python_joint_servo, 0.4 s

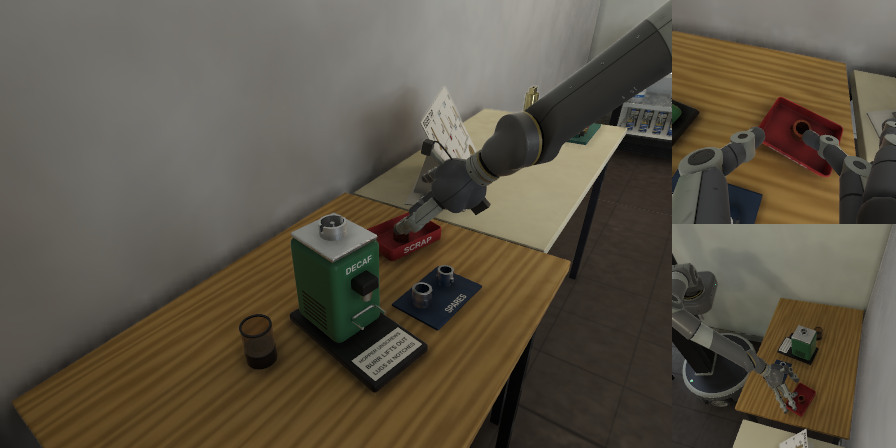R joints 82 66 41 96 -29 -2 56, 607 -474 88, 69 -13 -71, -14 -99 4, 51, tips 0 -38 176, 30 123 158, 0 36 178, -30 124 158. Torso joints 719. Camera 420 292 544, 36 -78 -51, -92 -39 -6
arm.servo_j([1.425, 1.155, 0.723, 1.670, -0.503, -0.027, 0.975])
arm.gripper.move(0.051)
arm.move_thumb(0.000, -0.038, 0.176)
arm.move_index(0.030, 0.123, 0.158)
arm.move_middle(0.000, 0.036, 0.178)
arm.move_ring(-0.030, 0.124, 0.158)
torso.move(0.719)

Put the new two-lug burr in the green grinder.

arm.servo_j([1.728, 1.324, 1.033, 1.765, -0.809, 0.324, 0.640])
arm.move_index(0.030, 0.124, 0.157)
